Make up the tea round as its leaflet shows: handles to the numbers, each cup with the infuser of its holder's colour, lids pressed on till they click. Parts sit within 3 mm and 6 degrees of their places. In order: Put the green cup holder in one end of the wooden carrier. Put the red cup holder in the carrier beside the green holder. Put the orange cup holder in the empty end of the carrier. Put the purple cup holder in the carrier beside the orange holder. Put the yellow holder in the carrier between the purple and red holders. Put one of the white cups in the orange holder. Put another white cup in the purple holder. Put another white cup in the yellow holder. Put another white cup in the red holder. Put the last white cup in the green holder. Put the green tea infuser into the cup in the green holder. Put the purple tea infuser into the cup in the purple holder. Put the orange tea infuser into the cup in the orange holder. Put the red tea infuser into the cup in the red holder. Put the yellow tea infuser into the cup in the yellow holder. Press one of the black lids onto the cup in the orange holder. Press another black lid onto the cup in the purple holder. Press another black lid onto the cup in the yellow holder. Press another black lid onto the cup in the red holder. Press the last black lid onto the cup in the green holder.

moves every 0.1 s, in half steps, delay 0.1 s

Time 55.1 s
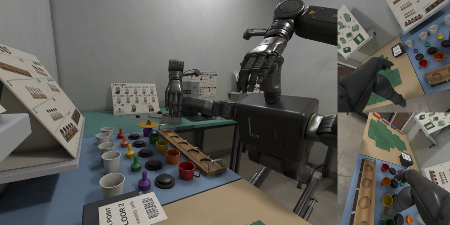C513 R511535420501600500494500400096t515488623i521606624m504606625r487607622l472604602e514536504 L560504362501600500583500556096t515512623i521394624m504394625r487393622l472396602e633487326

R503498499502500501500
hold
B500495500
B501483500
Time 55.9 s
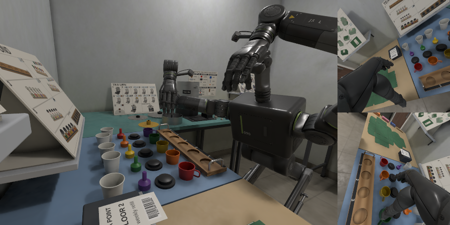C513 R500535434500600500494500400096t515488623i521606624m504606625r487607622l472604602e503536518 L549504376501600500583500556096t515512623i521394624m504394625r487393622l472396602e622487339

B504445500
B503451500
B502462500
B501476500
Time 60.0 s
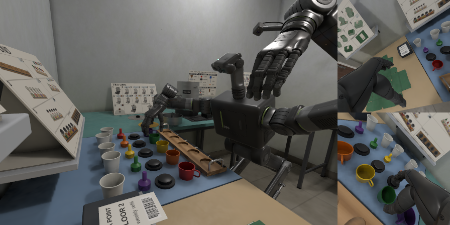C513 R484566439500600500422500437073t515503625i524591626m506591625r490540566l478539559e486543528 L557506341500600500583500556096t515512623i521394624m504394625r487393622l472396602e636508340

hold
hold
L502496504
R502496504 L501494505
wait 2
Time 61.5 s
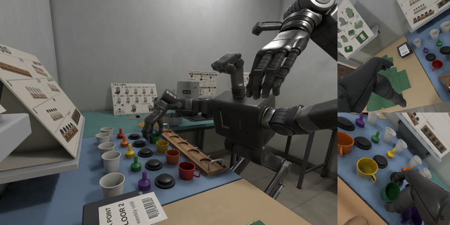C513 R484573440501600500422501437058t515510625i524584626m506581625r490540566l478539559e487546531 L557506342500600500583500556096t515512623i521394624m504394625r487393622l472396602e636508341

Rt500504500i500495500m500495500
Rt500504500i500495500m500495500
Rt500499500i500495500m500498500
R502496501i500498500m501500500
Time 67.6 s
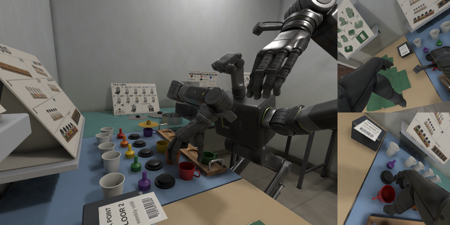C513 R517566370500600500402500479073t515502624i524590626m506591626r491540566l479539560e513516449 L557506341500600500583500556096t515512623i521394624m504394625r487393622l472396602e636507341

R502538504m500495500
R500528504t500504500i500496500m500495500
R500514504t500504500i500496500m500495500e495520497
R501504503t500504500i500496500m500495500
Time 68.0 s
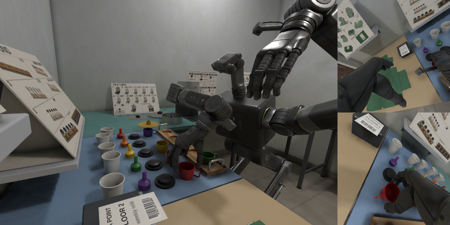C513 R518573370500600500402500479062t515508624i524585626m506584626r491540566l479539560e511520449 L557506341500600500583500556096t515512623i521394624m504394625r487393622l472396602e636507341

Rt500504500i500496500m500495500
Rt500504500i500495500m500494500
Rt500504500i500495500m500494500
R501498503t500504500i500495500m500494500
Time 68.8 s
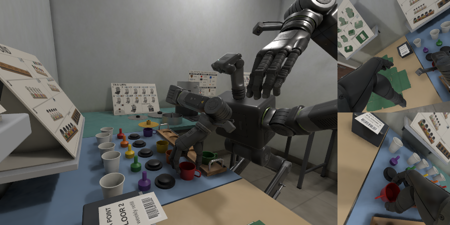C513 R518573370500600500402500479050t515511625i524577626m506576625r491540566l479539560e511521449 L557506341500600500583500556096t515512623i521394624m504394625r487393622l472396602e636507341

R503454511498490499500t501514499i499495499m500494499
R506440522498476499500r500500497
R513436545500460500500t501513498i500494499m500493498r500500497l501500497
R521440568500450500500e451468576
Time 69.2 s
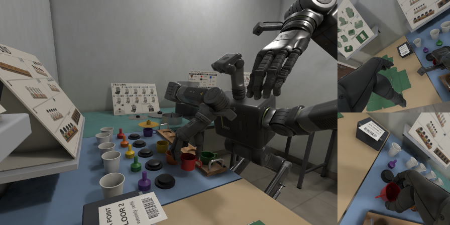C513 R519562374500600500406500465047t515514625i524576625m506575625r490540562l479539557e507515455 L557506341500600500583500556096t515512623i521394624m504394625r487393622l472396602e636507341

R526456587500442500500m500492498r500500497e444474592
R529472593500438500500r500501497l500500498
R532492600501434498500e438524598
R531504597501436498500m500493499r500501497l500500498
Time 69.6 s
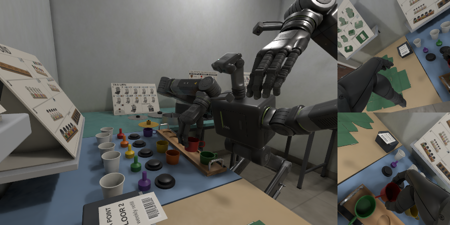C513 R524556392500600500429499430047t516513624i524576625m506575625r490541559l479539554e496513474 L557506342500600500583500556096t515512623i521394624m504394625r487393622l472396602e636507341

R528520591501438498500
R524534579501442498500
R518544552501454498500r499501499l500501499
R511544529501466498500
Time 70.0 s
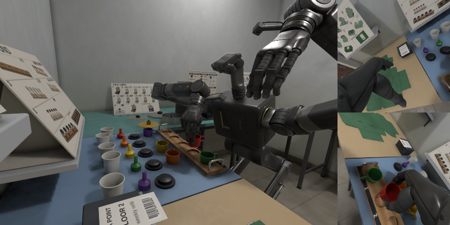C513 R529562407500600500461500408047t516513624i524576625m506575626r490541557l479540552e487523490 L557506342500600500583500556096t515512623i521394624m504394625r487393622l472396602e636507341

R505526512500482500500
R501510505m500493498r500502499l500501499
hold
R499498502501500498500
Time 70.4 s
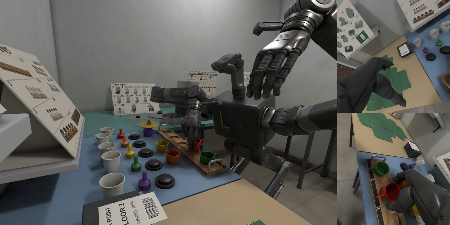C513 R529566408500600500469500405047t516513624i524576625m506575626r490543556l478541551e486526492 L557506341500600500583500556096t515512623i521394624m504394625r487393622l472396602e636507341

R499498502
hold
R500502500502498501500
R497510498502496504500
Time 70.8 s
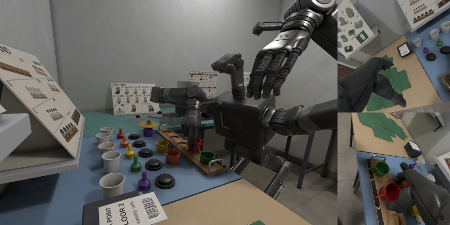C513 R529566408500600501469501405047t516513624i524576625m506575625r490543556l478541551e486526492 L557506341500600500583500556096t515512623i521394624m504394625r487393622l472396602e636507341

R497518498502496504500
R498522499
R500518500
R501512503
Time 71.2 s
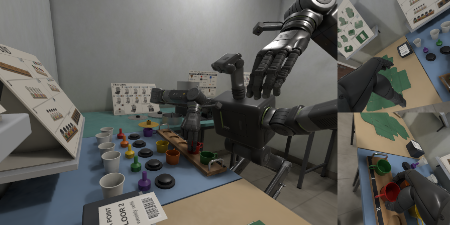C513 R529570407499600502471501404047t516513624i524576625m506574625r490543556l478541551e486528491 L557506341500600500583500556096t515512623i521394624m504394625r487393622l472396602e636507341

R501506503
hold
hold
hold
hold
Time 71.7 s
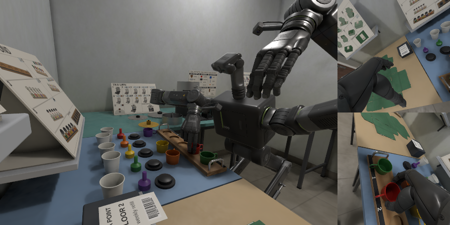C513 R529571407499600502471501404047t516513624i524576625m507574625r490543556l478542551e486529491 L557506341500600500583500556096t515512623i521394624m504394625r487393622l472396602e636507341

R498500503t499512499l500501500
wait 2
R500502504t499510500i499496500m500495499
Rt500503500i500499500m500498500
Rt500499500i500501500m500501500
Ri500501500m500501500
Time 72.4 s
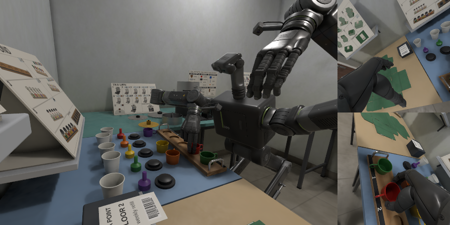C513 R529571407499600501471501404048t517513625i524576625m507575625r490543556l478542551e486529492 L557506341500600500583500556096t515512623i521394624m504394625r487393622l472396602e636507341

Rt500498500i500502500m500502500
R501496503t500497500i500502500m500502500
R502484501t500495500i500507500m500507500r500499501l500499501
R500466500t499490500i500511500m500513500r500500503l501498503
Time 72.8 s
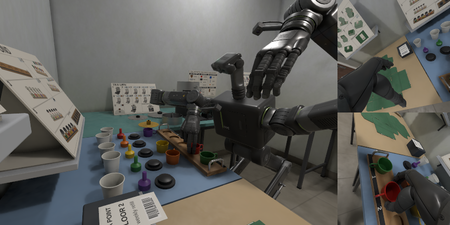C513 R528572408499600502471501404053t517510624i524579625m507577626r490543556l478542551e486529492 L557506342500600500583500556096t515512623i521394624m504394625r487393622l472396602e636507341

R497444498t499492500i499511500m500512500r500499504l501498505e505468503
R487432495498502499500t499496500r500498507l501499503e506464506
R457448475497514498500l501498503e504478500
R424476456497528498500r500500503l501498503e504498486
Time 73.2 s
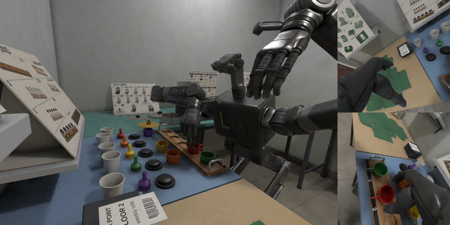C513 R527561406499600501470501405073t516502625i524591625m507590626r490541562l478540555e487523492 L557506342500600500583500556096t515512623i521394624m504394625r487393622l472396602e636508341

R408498444498548499500r500500502e508498467
R413512447500560500500r500500502e511498453
R436526463499556502500l500501501e511498458
R461534480499542502500e508508467
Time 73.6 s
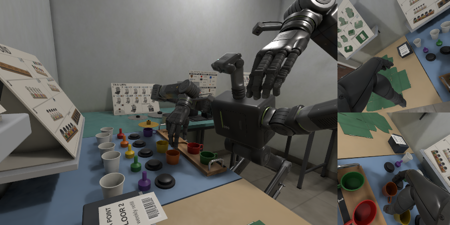C513 R509561395501600501440501420073t515503625i523591625m507590626r490541565l479538558e489522485 L557506341500600500583500556096t515512623i521394624m504394625r487393622l472396602e636507341

R483524493499524502500r500499501l500501501
hold
Rl500500501
hold
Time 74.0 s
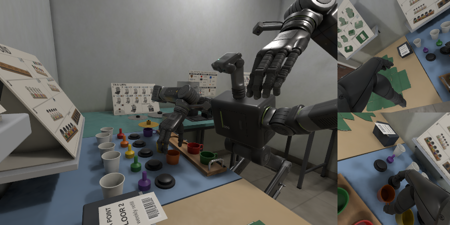C513 R506566393500600501429501430073t515503625i523591625m507590626r490540566l479539559e489523482 L557506342500600500583500556096t515512623i521394624m504394625r487393622l472396602e636507341

hold
R502516501t500504500i500495500m500495500
R502534501
R501540503t500504500m500495500
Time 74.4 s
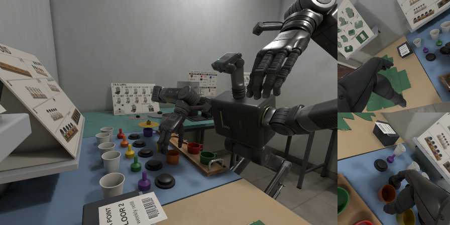C513 R506569393500600501429500430067t515505625i523587625m507587626r490540566l478539559e489525482 L557506342500600500583500556096t515512623i521394624m504394625r487393622l472396602e636507341

R501528503t500504500i500495500m500495500
R501514503t500504500i500495500m500495500
Rt500504500i500495500m500495500
Rt500504500i500495500m500495500
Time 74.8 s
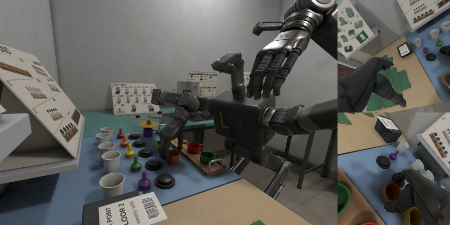C513 R506573393500600501429500430057t515509625i523582625m507581626r490540566l478539559e488528482 L557506341500600500583500556096t515512623i521394624m504394625r487393622l472396602e636507341

Rt500504500i500495500m500495500
Rt499504500i500495500m500494500
Rt499504500i500495500m500494500
Rt499500500i500499500m500499500
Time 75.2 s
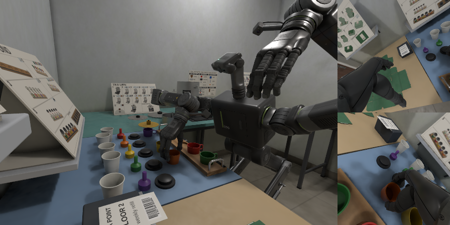C513 R506573393500600501429500430049t515512625i523577626m507575626r490540566l478539559e488528482 L557506341500600500583500556096t515512623i521394624m504394625r487393622l472396602e636507341

R501494503t501505500i500499500m500498499r500500499
R501484503t501510499i500497499m500497498r500500497l501501498
R501468503t502513498i500495499m499495498
R499446509497508501500r500500497l501501497
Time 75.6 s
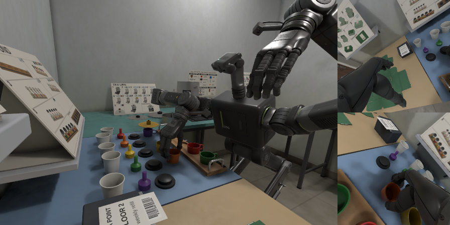C513 R506571393500600501429500429048t515513624i524577625m507576625r490540564l479540558e489526482 L557506341500600500583500556096t515512623i521394624m504394625r487393622l472396602e636507341

R498430520497516501500t501512499i499493500m500493499r500500497e508458507
R497442556500526500500i499493499r500500497l500500498
R494464594500532500500r500500497l500500498
R490486619500538500500t500512499r500500497l500500498
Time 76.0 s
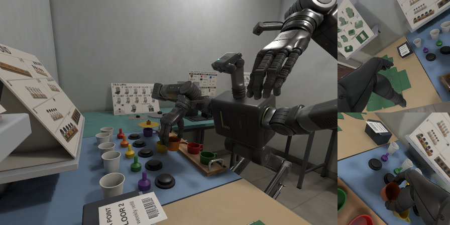C513 R505560406500600499417499444047t516513624i523576625m507575625r490540560l479540555e489520488 L557506341500600500583500556096t515512623i521394624m504394625r487393622l472396602e636507341

R490494624500540500500e489490579
R492498625503542499500r500501497l500501498e494486578
R493500623503542499500e504466584
R491498622502542501500e517450589
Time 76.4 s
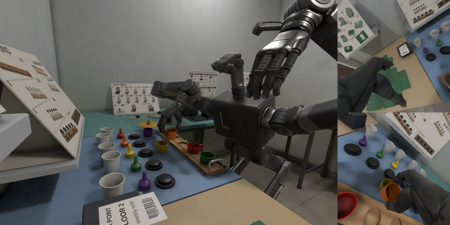C513 R503560427500600499406499467047t515513624i523576625m507575625r490541558l478541553e487516504 L557506342500600500583500556096t515512623i521394624m504394625r487393622l472396602e636508341

R492498625500542500500r499501499l500501498e528444600
R492498625501542498500e525468596
R491502622501542498500e519498590
R492504616503540499500r500502499
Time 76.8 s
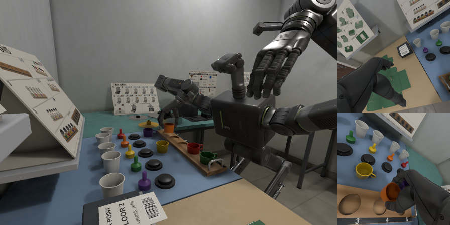C513 R501560452499600499400499495047t515513624i523576625m507575625r490541557l478542551e492509524 L557506342500600500583500556096t515512623i521394624m504394625r487393622l472396602e636507341

R493514607503536499500
R496524579503530499500e513514554
R498536550503522499500e509504528
R500526523502512501500e505496512
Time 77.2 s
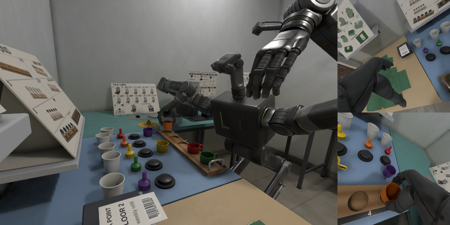C513 R500565468500600500401500516047t515513624i523576625m507575625r490543556l478542551e495513536 L557505342500600500583500556096t515512623i521394624m504394625r487393622l472396602e636507341

R500510507500504500500
hold
R502498501
hold
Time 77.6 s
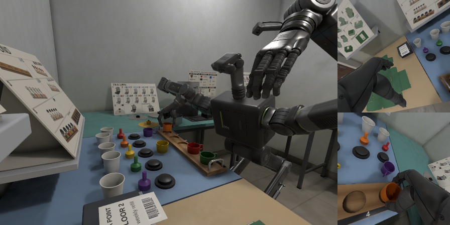C513 R500566469500600500402500518047t515513624i523576625m507575625r490543556l478542551e495512537 L557506342500600500583500556096t515512623i521394624m504394625r487393622l472396602e636507341

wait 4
R502506501500502500500
R501514498
R501520498
R500518500
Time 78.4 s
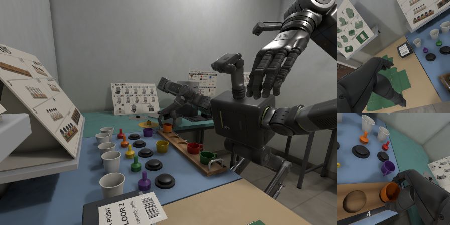C513 R500568469500600500402500519047t515513624i523576625m507575625r490543556l478542551e494513535 L557506342500600500583500556096t515512623i521394624m504394625r487393622l472396602e636507341

R499514502
R500510500t503513499i500495500
hold
R501502498501500498500
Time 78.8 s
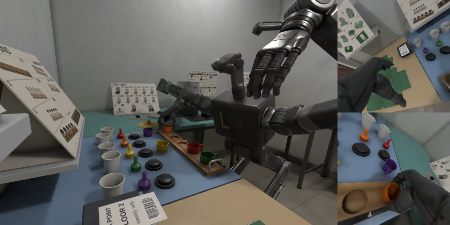C513 R500571469500600500402500519047t513513624i523575625m506575625r490543556l478542551e494514535 L557506342500600500583500556096t515512623i521394624m504394625r487393622l472396602e636507341

hold
Rt505513499
hold
R501496498
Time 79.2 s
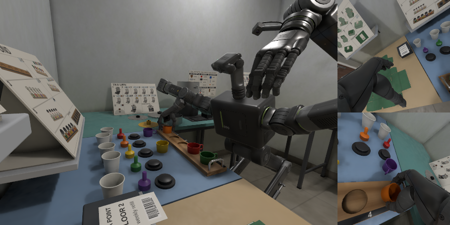C513 R500571469500600501402500519047t514513624i524575625m506575625r490543556l478542551e493514535 L557506342500600500583500556096t515512623i521394624m504394625r487393622l472396602e636508341

R503486499
R503478499499500502500
R502474501
R502476501
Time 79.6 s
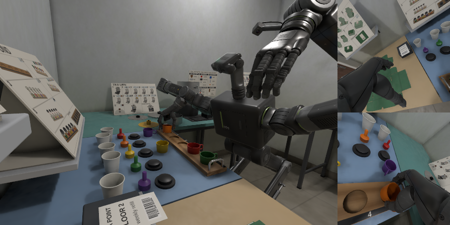C513 R500568468500600500402500519047t517514625i524576626m507575625r490543556l478542551e494513535 L557506341500600500583500556096t515512623i521394624m504394625r487393622l472396602e636507341

hold
hold
hold
R501506503511500497500t499512499i499494499m500495499
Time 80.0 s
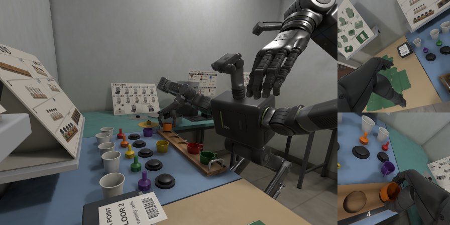C513 R500566468500600500402500519047t517514625i524576626m506575625r490543556l478542551e494513536 L557506342500600500583500556096t515512623i521394624m504394625r487393622l472396602e636507341

R501514503520498493500e499480467
R500520500519498495500e499474469
R500518500e500486484
R502514501e498498492
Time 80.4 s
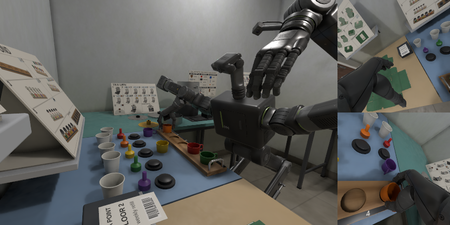C513 R500570469503599511402501518047t516514625i524576626m506575625r490543556l478542551e494509531 L557506341500600500583500556096t515512623i521394624m504394625r487393622l472396602e636508341

R502508504
hold
R502500501
hold
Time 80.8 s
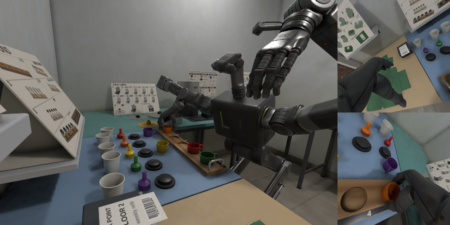C513 R500571469502599511402500518047t516514625i524576626m507575626r490543556l478542551e494509531 L557506342500600500583500556096t515512623i521394624m504394625r487393622l472396602e636507341

hold
hold
R502500501t500506499i499497499m500497499
Rt500501500i500499500m500499500
Rt500499500i500501500m500501500
